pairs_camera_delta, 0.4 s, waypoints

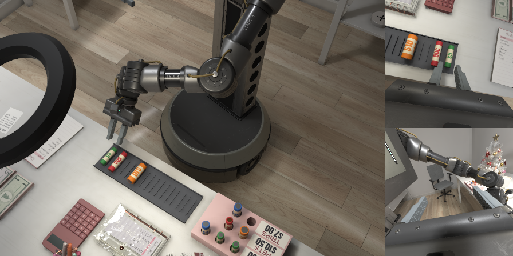R -146 -416 1318, 73 61 -30, -68 57 -46, 110. L -249 34 1373, -31 87 38, -84 -44 32, 29. Camera 1209, 0 -57 -82

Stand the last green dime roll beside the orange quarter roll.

R: position x=+0 y=+0 z=+0 | L: position x=-14 y=+39 z=+20 rotation rx=+0.5 ry=-0.4 rz=-0.1
